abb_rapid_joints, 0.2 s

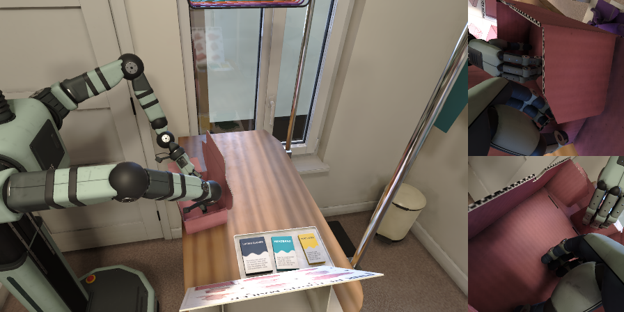R joints 95 3 32 59 -2 -41 -96, 540 -6 876, 1 -4 -100, -16 99 -4, 57, tips 12 5 104, 17 73 105, 4 75 105, -10 75 102. L joints 114 18 7 106 -26 18 -110, 528 151 904, 53 14 -84, -21 98 3, 15, tips 13 -26 104, 18 -55 105, 3 -51 105, -10 -47 102. Torso joints 809. Base. Camera 511 -703 1661, 16 78 -60, 98 -19 1
T_ROB_R: MoveAbsJ [94.5,2.7,32.3,58.8,-2.3,-41.4,-96.4], vmax, fine, tool0;
T_ROB_R: g_MoveTo 56.8;
T_ROB_R: Set_thumb [12.3,4.8,104.4];
T_ROB_R: Set_index [16.8,73.4,104.5];
T_ROB_R: Set_middle [3.5,74.9,104.5];
T_ROB_R: Set_ring [-10.4,74.7,102.0];
T_ROB_L: MoveAbsJ [113.6,18.5,7.1,106.0,-26.0,18.0,-109.9], vmax, fine, tool0;
T_ROB_L: g_MoveTo 14.7;
T_ROB_L: Set_thumb [12.7,-25.5,104.3];
T_ROB_L: Set_index [17.5,-54.7,105.4];
T_ROB_L: Set_middle [3.5,-51.1,105.5];
T_ROB_L: Set_ring [-10.2,-47.2,102.5];
Set_torso [808.7];
Set_base [0.0,0.0,0.0];

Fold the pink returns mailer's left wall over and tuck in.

T_ROB_R: MoveAbsJ [93.5,1.6,31.6,57.4,-1.4,-41.5,-96.2], vmax, fine, tool0;
T_ROB_R: g_MoveTo 61.3;
T_ROB_R: Set_thumb [12.4,5.0,104.4];
T_ROB_R: Set_index [17.9,73.4,105.5];
T_ROB_R: Set_middle [2.2,83.6,106.3];
T_ROB_R: Set_ring [-10.4,75.1,102.0];
T_ROB_L: MoveAbsJ [113.0,20.1,6.5,105.3,-29.4,15.9,-112.4], vmax, fine, tool0;
T_ROB_L: g_MoveTo 13.4;
T_ROB_L: Set_thumb [12.8,-25.0,104.3];
T_ROB_L: Set_index [17.5,-54.9,105.5];
T_ROB_L: Set_middle [3.5,-46.0,105.4];
T_ROB_L: Set_ring [-10.2,-42.5,102.5];
Set_base [-0.1,0.1,0.0];
